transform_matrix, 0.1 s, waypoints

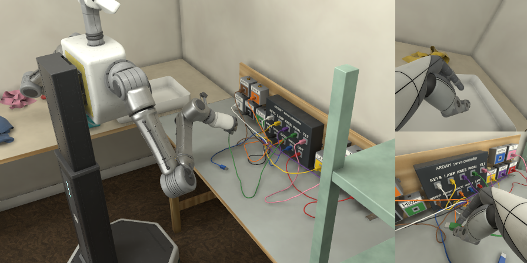R 507 -245 945, 51 38 -78, 59 -81 0, 1, tips 16 38 134, 18 61 136, 7 49 68, -11 46 60. L 381 421 981, 83 -22 -51, -26 -97 0, 13, tips 15 -30 134, 16 -71 135, 7 -47 80, -11 -43 71. Base. Camera -466 -1555 1916, 45 73 -52, 84 -54 -4
right matrix: 0.627 0.591 0.507 0.507 0.457 -0.806 0.376 -0.245 0.631 -0.004 -0.776 0.945; gripper: 0.001; thumb: 0.016 0.038 0.134; index: 0.018 0.061 0.136; middle: 0.007 0.049 0.068; ring: -0.011 0.046 0.060
left matrix: 0.489 -0.257 0.834 0.381 -0.131 -0.966 -0.221 0.421 0.862 -0.002 -0.506 0.981; gripper: 0.013; thumb: 0.015 -0.030 0.134; index: 0.016 -0.071 0.135; middle: 0.007 -0.047 0.080; ring: -0.011 -0.043 0.071
base: 0.000 0.000 0.000

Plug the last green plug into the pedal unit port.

right matrix: 0.699 0.450 0.556 0.526 0.351 -0.893 0.282 -0.218 0.623 -0.002 -0.782 0.941; gripper: 0.000; thumb: 0.021 0.076 0.114; index: 0.025 0.024 0.114; middle: 0.007 0.049 0.067
left matrix: 0.488 -0.258 0.834 0.381 -0.131 -0.966 -0.222 0.421 0.863 -0.001 -0.505 0.981; thumb: 0.016 -0.030 0.134; index: 0.017 -0.071 0.135; middle: 0.006 -0.047 0.080
base: 0.000 0.000 0.001
